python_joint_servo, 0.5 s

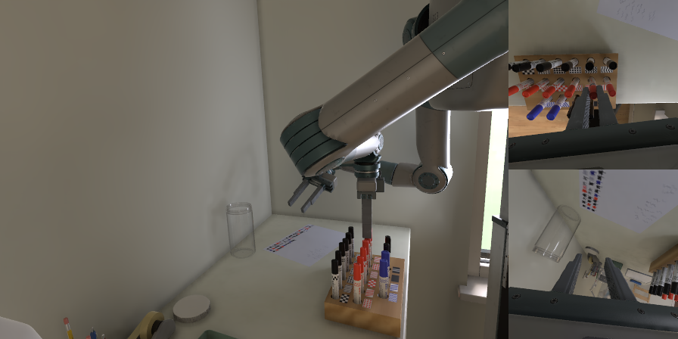R joints -10 4 36 108 66 -85 89, 461 -322 165, 61 60 -52, -78 57 -26, 46. L joints 59 -3 -112 112 54 -85 109, 272 -108 150, 0 0 -100, -24 -97 0, 15. Torso joints 920. Base. Camera 476 742 530, 12 -97 -21, -99 -11 -8
right.servo_j([-0.176, 0.071, 0.621, 1.885, 1.157, -1.490, 1.551])
right.gripper.move(0.046)
left.servo_j([1.031, -0.052, -1.955, 1.957, 0.944, -1.489, 1.900])
left.gripper.move(0.015)
torso.move(0.920)
base.move(0.000, 0.000, 0.000)

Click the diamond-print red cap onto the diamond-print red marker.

right.servo_j([-0.177, 0.071, 0.621, 1.887, 1.157, -1.490, 1.552])
left.servo_j([1.021, -0.034, -1.970, 1.954, 0.923, -1.469, 1.892])
left.gripper.move(0.000)
